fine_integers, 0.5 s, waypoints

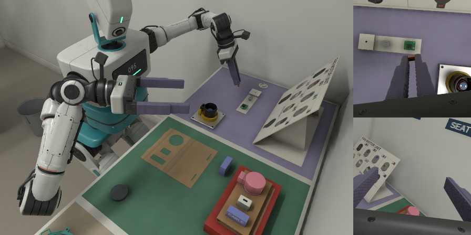R 444 -173 1166, 85 52 -7, 52 -83 19, 128. L 480 291 949, 40 5 -92, 11 -99 0, 12. Base. Camera 660 -604 1531, -35 65 -68, 88 48 1
44435,-17280,116614,-19948,-7735,-19597,12800,48048,29129,94874,-30446,-1740,-6341,1193,0,0,0

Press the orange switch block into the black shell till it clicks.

44424,-17286,116617,-19952,-7734,-19602,12800,39368,18990,93862,-31336,1179,-4057,707,-11,7,3
